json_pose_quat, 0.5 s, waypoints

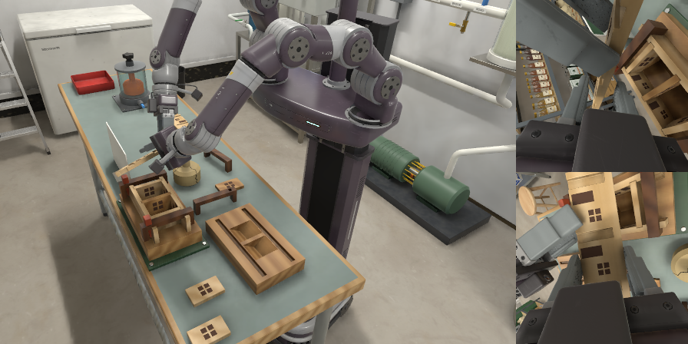R 487 -179 230, 38 40 -84, -28 -81 -51, 59. L 551 -157 221, 16 -81 -57, -11 56 -82, 36. Base. Camera 982 615 782, -60 -55 -58, -69 72 3
{"right": {"position": [0.487, -0.179, 0.230], "rotation": [0.243, -0.939, 0.190, -0.151], "gripper": 0.059}, "left": {"position": [0.551, -0.157, 0.221], "rotation": [0.045, -0.084, 0.882, -0.461], "gripper": 0.036}, "base": [0.000, 0.000, 0.000]}

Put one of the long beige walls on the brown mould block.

{"right": {"rotation": [0.243, -0.939, 0.190, -0.152], "gripper": 0.049}, "left": {"position": [0.551, -0.158, 0.221], "gripper": 0.000}}
